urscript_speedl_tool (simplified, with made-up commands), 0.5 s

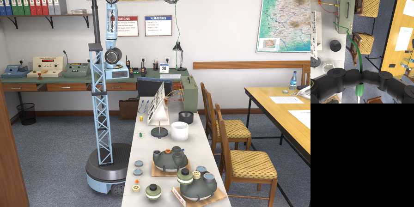R 168 39 2415, 40 92 -3, 92 -39 8, 0, tips 0 -14 159, 30 117 163, 0 8 161, -30 117 164. Camera 1024, -1 36 93, 100 2 0

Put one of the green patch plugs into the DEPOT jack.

speedl(in_tool([0.282, -0.029, 0.052, 0.01, 0.19, -1.22]), a=5)
rq_move(255)
set_thumb([0.000, 0.000, 0.000])
set_index([0.000, 0.000, 0.000])
set_middle([0.000, 0.000, 0.000])
set_ring([0.000, 0.000, 0.000])
